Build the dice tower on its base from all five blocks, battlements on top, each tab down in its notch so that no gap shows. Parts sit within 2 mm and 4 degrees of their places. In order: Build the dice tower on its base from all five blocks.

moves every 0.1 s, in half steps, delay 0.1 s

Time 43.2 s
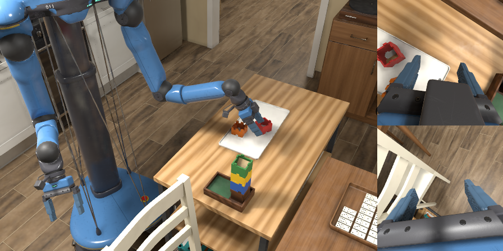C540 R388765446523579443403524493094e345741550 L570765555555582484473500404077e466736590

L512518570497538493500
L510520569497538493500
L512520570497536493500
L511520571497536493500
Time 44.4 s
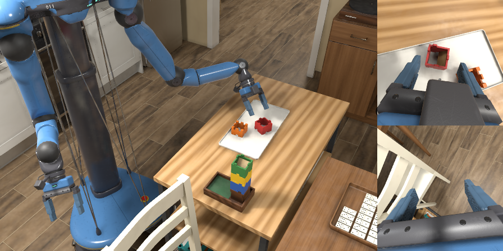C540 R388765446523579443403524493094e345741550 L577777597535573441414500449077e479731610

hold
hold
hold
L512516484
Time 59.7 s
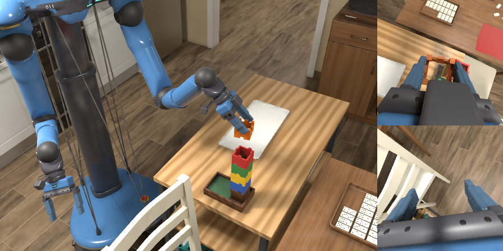C540 R388765446523579443403524493094e345741550 L547717500562574473459501409057e471726562

L491516440498522499500
L494524464500514500500
L497516483
hold
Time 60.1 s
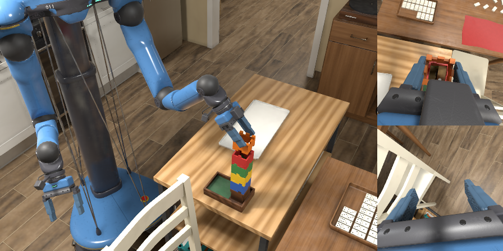C540 R388765446523579443403524493094e345741550 L545720486556574462444500417057e472724558

L499500502
hold
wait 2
L502506501500502500500
L500510503
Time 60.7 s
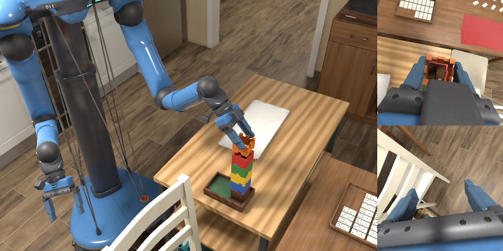C540 R388765446523579443403524493094e345741550 L545721485555574461443500418057e472724559

L499512502
L499510502498500499500
L500508500
L500506500
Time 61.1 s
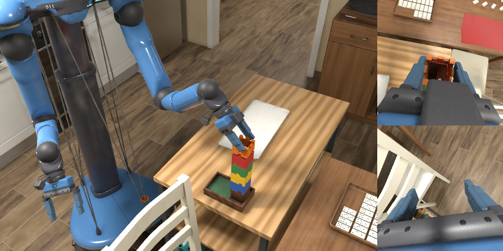C540 R388765446523579443403524493094e345741550 L545724485555573461443500418057e471725560

L500506500
L500506500
L500506500
L499506502
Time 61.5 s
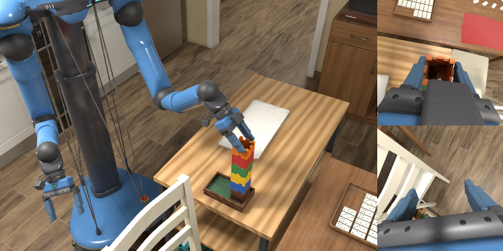C540 R388765446523579443403524493094e345741550 L545725485556573461443500418057e470726561

hold
L500502500
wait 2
L500502500500500500520
hold
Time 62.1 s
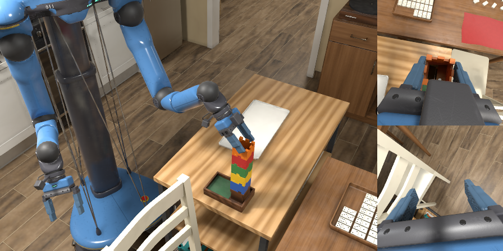C540 R388765446523579443403524493094e345741550 L545726485556573461443500418057e470726561

hold
hold
hold
hold
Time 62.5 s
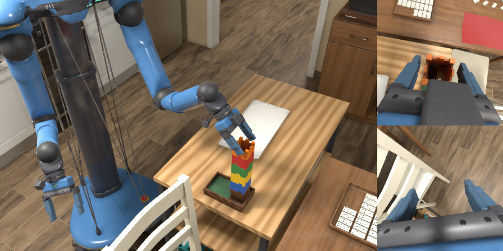C540 R388765446523579443403524493094e345741550 L545726485556573461443500418077e470726561

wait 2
L480482515
L458462532
L439454545
L429454555
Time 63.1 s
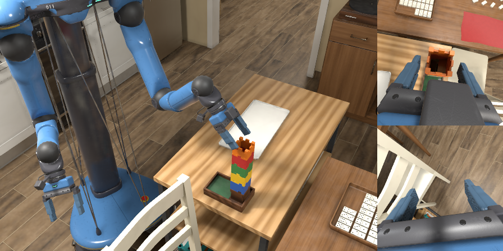C540 R388765446523579443403524493094e345741550 L539721490556573461442500418077e468727562

L428464560
L434476556
L446486545
L460492536
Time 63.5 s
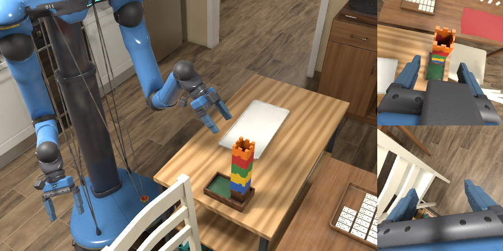C540 R388765446523579443403524493094e345741550 L522713503556573461443500418077e461732568

L477496518
L494498505
L499500502
hold
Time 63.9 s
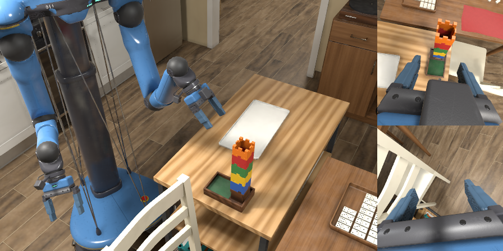C540 R388765446523579443403524493094e345741550 L519713506556573461443500418077e460733569

hold
hold
hold
hold
